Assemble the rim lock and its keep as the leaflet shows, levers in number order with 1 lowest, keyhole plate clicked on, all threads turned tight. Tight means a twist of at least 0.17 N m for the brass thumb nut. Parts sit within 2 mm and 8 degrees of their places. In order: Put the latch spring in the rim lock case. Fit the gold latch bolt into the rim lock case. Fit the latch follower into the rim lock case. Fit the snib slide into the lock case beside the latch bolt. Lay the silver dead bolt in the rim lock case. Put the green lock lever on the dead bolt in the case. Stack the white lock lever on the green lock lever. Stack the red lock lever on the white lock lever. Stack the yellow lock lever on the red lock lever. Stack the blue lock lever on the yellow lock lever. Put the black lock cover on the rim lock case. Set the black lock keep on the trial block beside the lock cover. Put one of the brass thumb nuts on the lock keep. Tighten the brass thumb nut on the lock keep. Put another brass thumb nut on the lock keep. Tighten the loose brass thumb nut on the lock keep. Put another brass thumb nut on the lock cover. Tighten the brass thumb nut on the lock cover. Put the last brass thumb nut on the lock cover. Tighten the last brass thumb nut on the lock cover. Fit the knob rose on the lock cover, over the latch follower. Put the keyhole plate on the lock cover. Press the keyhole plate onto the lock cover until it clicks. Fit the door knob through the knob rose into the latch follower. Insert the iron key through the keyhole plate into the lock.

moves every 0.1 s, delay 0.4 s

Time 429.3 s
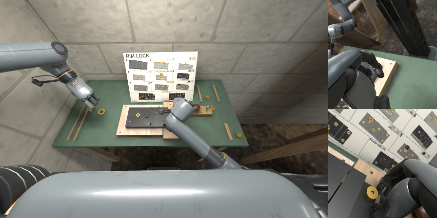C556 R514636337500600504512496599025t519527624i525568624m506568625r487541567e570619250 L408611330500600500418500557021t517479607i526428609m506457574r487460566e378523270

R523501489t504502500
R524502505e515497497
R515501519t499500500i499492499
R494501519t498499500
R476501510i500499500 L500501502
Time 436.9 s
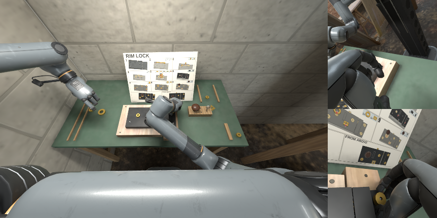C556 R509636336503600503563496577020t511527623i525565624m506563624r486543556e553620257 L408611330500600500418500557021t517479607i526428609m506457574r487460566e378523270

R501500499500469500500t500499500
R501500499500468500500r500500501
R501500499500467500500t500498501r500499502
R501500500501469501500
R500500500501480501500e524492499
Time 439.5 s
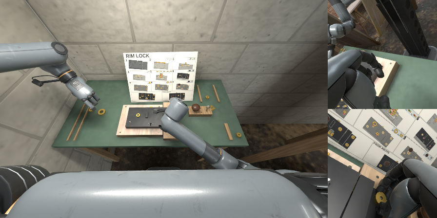C556 R509636336500600504518496598014t511531623i525562624m506560624r487541559e570618254 L408611330500600500418500557021t517479607i526428609m506457574r487460566e378523270

R500500500500506500500
R500500500500505500500
R500500500500505500500
R500500500500505500500t516540479
R500500500500506500500e496500504
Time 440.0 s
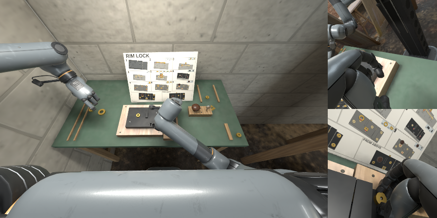C556 R509636336502600504537496593013t510531622i525561624m506560624r487542557e563620254 L408611330500600500418500557021t517479607i526428609m506457574r487460566e378523270

R501500500500506500500
R500500501499505500500
R500500501499505500500t516541479
R500500500500499500500
hold
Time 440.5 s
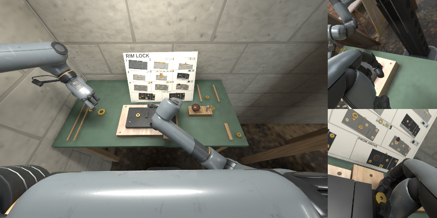C556 R509636336502600504545496589014t511531623i525561624m506560624r486542557e561620255 L408611330500600500418500557021t517479607i526428609m506457574r487460566e378523270

hold
hold
hold
Rt512531487i499484494m500487494
Rt504510498i500495499m500496499
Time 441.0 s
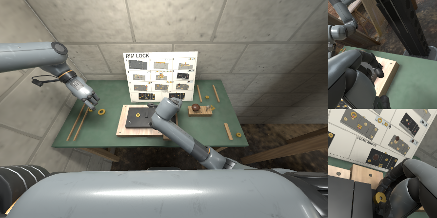C556 R509636336502600503546496589014t512530623i525562624m506560623r486542557e560620255 L408611330500600500418500557021t517479607i526428609m506457574r487460566e378523270

Rt500499500i500501500m500501500
Rt500499500i500501500
Rt501499499i500502499m500501499
Rt501499500i500502500m500502500
Rt502494500i501506500m500506500r500499502
Rt504495500i501506500m500508500r500499505
Rt505496500i500503500m500505500r500499505
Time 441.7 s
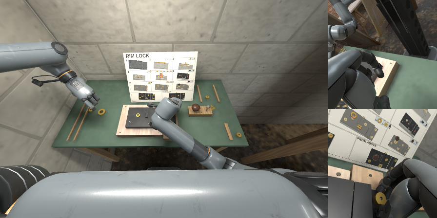C556 R509636336502600503546496588019t511527623i525564624m506562624r486542557e560620255 L408611330500600500418500557021t517479607i526428609m506457574r487460566e378523270

Rt505498501r500499506
R500497500t504500501m500500501r500499505
R500487500
R502477500t501501500r500500502
R511472504501498500500t499502500
R523473508500496500500t498502500
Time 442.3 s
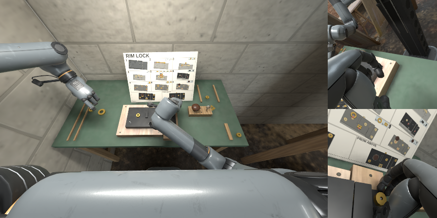C556 R509636336502600503547496588031t517522623i526570624m506569624r487541563e560620255 L408611330500600500418500557021t517479607i526428609m506457574r487460566e378523270

R537482512500495500500
R548490516500494500500e531495497
R553496518500493500500e535494494
R554498518500493500500e532493490
R553499514500494500500e529493487
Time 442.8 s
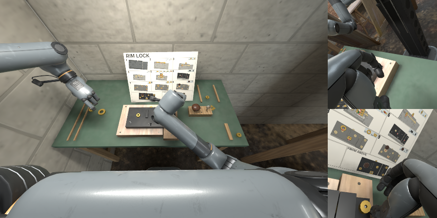C556 R515624337502600504544496590029t518524624i526569624m506569625r487540567e561619258 L408611330500600500418500557021t517479607i526428609m506457574r487460566e379523270

R553499510500494500500e528492485
R555500504500494500500e528492480
R555500497501494500500
R553500488501494500500
R550499480500494499500
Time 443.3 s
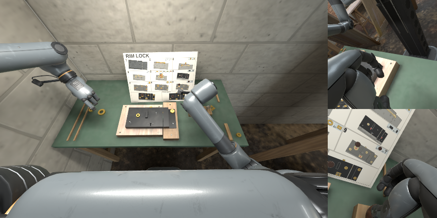C556 R542622346501600503533497595029t517525624i526569624m506569625r487540567e577616254 L408611330500600500418500557021t517479607i526428609m506457574r487460566e378523270

R546499471500494499500
R541500464500494500500
R537500458500494500500
R531500459500495499500
R519500471500497499500
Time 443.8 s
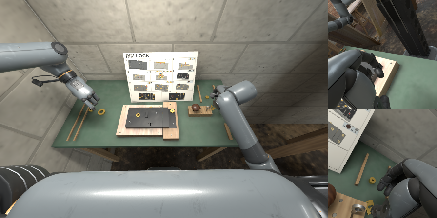C556 R571622343500600503521497598028t517525624i526569624m506569625r487540567e591611239 L408611330500600500418500557021t517479607i526428609m506457574r487460566e378523270

R510500484499498500500
R506501490499498500500
R506501491
R506500490500499500500
R506500489
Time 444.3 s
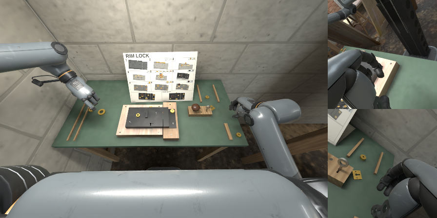C556 R589622323501600504511496599028t517525624i526569624m506569625r487540567e593604213 L408611330500600500418500557021t517479607i526428609m506457574r487460566e378523270

R508499490500499500500e489504493
R511498492501499499500e457531509
R508501491500499499500e423550529
R506506485499498500500e407546543
R508509479498497500500e416528544
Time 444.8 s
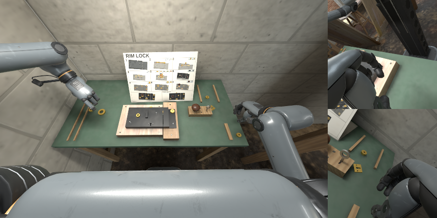C556 R592622317500600503508497600028t517525624i526569624m506569625r487540567e592602207 L408611330500600500418500557021t517479607i526428609m506457574r487460566e378523270

R511512475498496500500e440512534
R512515476499496500500e469502512
R511523482499496500500e494497485
R508524488499497500500e507494474
R503514494e506496483
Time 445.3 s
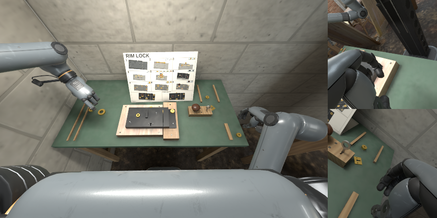C556 R597623310500600504504496600028t517525624i526569624m506569625r487540567e556620221 L408611330500600500418500557021t517479607i526428609m506457574r487460566e379523269

R500504499
hold
hold
hold
R500511501500499500500t500498500i500502500m500502500e503497492
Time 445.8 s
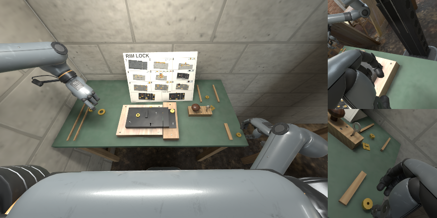C556 R601633302500600503498497600028t517525624i526569624m506569625r487540567e549619217 L408611330500600500418500557021t517479607i526428609m506457574r487460566e378523270

R499521502e506495484
R499525501499499499500e508494481
R500524500e508493482
R501520500e506494486
R500514500e504496491
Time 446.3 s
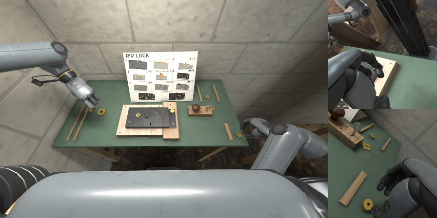C556 R601635302500600503498497600029t517524624i526570624m506570625r487540567e550619216 L408611330500600500418500557021t517479607i526428609m506457574r487460566e378523270

R500507500e502498495
hold
hold
hold
Rt500503500i500498500m500497500
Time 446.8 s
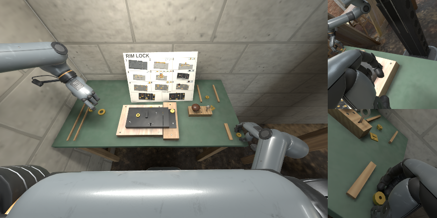C556 R601646303501600502497498600032t517523624i526571624m506571625r487540567e554616208 L408611330500600500418500557021t517479607i526428609m506457574r487460566e378523270

Rt500505500i500496500m500495500
Rt500505500m500495500
Rt500506500i500496500m500494500
Rt500506500i500496500m500494500
Rt500506499i500496500m500494499
Rt500507499i500496500m500494499
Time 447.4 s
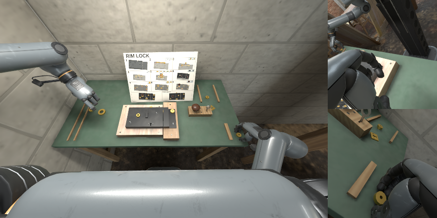C556 R601646302501600501497499600029t517523624i526569624m506569625r487540567e555616208 L408611330500600500418500557021t517479607i526428609m506457574r487460566e378523270

Rt500503499i500496500m500497500
Rt500504499i500499500m500499500
Rt501509498i500498499m500498498r500500499
Rt501515496i500496498m500495497r500500497
Rt502516496i500495498
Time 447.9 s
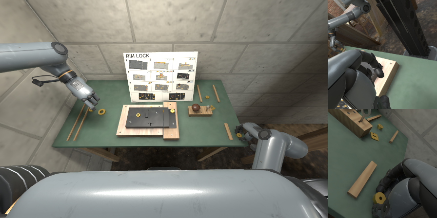C556 R601646302501600501497499600019t516526624i525564625m506561625r487540567e555616208 L408611330500600500418500557021t517479607i526428609m506457574r487460566e378523270

Rr500500497
Rr500500497
Rm500494498r500500497
Rr500500497
hold
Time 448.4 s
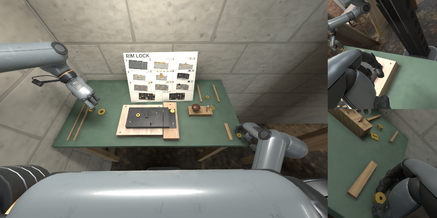C556 R601646302501600501497499600017t516528623i525563624m506560624r487540564e555616207 L408611330500600500418500557021t517479607i526428609m506457574r487460566e378523270

Rr500501497
R500497500e503499497
R500492500e509497494
R501489500t501513497r500501499e511496493
R500488500e512495493
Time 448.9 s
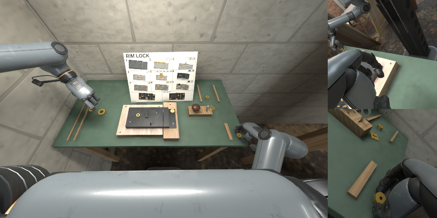C556 R601646302501600501497499600017t516528623i525563624m506560624r487540560e555616207 L408611330500600500418500557021t517479607i526428609m506457574r487460566e378523270

R498478501e521493491
R495468506500501500500e529492492
R486464516e526498506
R478467526500501500500
R471478534500502500500
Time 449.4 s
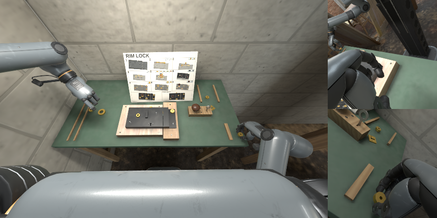C556 R601642302501600502497498600017t517529624i525563624m506560625r487542557e559614204 L408611330500600500418500557021t517479607i526428609m506457574r487460566e378523270

R466490538
R464497540500501500500
R463499539500502500500
R461500535
R458500532501501500500
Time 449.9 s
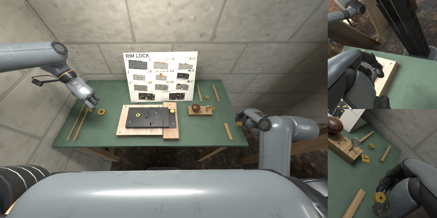C556 R592626313501600501499499600017t517529624i525563624m506560625r487542557e570615211 L408611330500600500418500557021t517479607i526428609m506457574r487460566e378523270

R454500525501501500500
R451500517500502500500e492503520
R448500507e491503513
R448500498501501501500e492502506
R449500489501502501500e498500500
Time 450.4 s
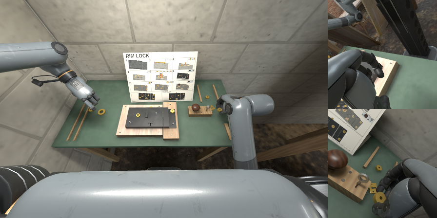C556 R571626333501600501502499600017t517529624i525563624m506560625r487542557e570620230 L408611330500600500418500557021t517479607i526428609m506457574r487460566e378523270

R451500482e497500497
R453501476499501500500e490501493
R454501473499501501500e492501493
R454501472500501501500e499500497
R456504472500501500500e498500498
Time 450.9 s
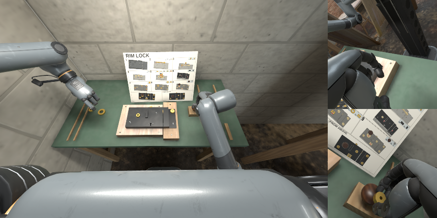C556 R544625335502600502506498600017t517529624i525563624m506560625r487542557e566621236 L408611330500600500418500557021t517479607i526428609m506457574r487460566e378523269

R462511475500501500500e493500494
R468516479499501501500e492500490
R481512488499501501500
R494506496
hold
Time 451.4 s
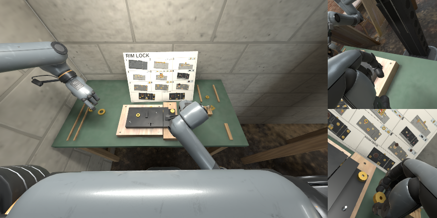C556 R519626321502600502509498600017t517529624i525563624m506560625r487542557e564621233 L408611330500600500418500557021t517479607i526428609m506457574r487460566e378523270

hold
hold
hold
hold
R501501501500501500500
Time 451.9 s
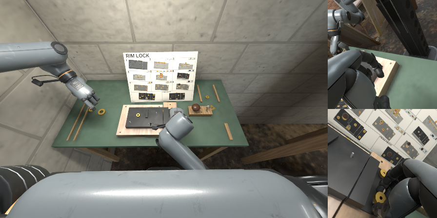C556 R510631315501600501511499599017t517529624i525563624m506560625r487542557e561621230 L408611330500600500418500557021t517479607i526428609m506457574r487460566e378523270

R501503501500502500500
R500505500
R500505500
R500504500500500499500
R500504500
R500504500
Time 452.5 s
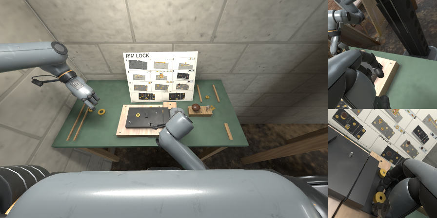C556 R510632316501600501512499599017t517529624i525563624m506560625r487542557e561621230 L408611330500600500418500557021t517479607i526428609m506457574r487460566e378523270

R501504500
R501503499
R500501499
hold
hold
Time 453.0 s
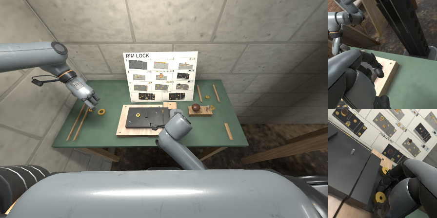C556 R510634316502600501512499599017t517529624i525563624m506560625r487542557e562621229 L408611330500600500418500557021t517479607i526428609m506457574r487460566e378523270

Rt500506498i500497499m500496498
Rt500501500i500499500m500499500
Rt500499500i500501500m500501500
Rt500498500i500502500m500502500
Rt500498500i500502500m500502500
R500501500t500497500i500503500m500503500
Rt500498500m500503500
Ri500501500r500500501
Rm500503500r500499505
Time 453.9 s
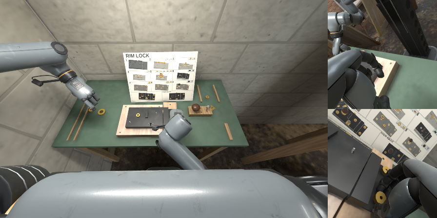C556 R510635316502600501512499599020t516527624i525565624m506562625r487542557e562621229 L408611330500600500418500557021t517479607i526428609m506457574r487460566e378523270

Rr500498506
R500500500501500501500t500501500r500498506
R500501500503500501500r500499505
R506502502503500501500
R517501507
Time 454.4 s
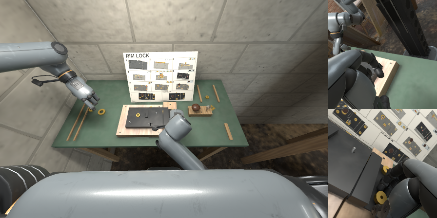C556 R510635316502600501512499599026t516525624i525568624m506566625r487542559e562621229 L408611330500600500418500557021t517479607i526428609m506457574r487460566e378523270

R511500510
R489500509
R478500499t501506499
R483500483t503510499
R499500478t504510499e509496484
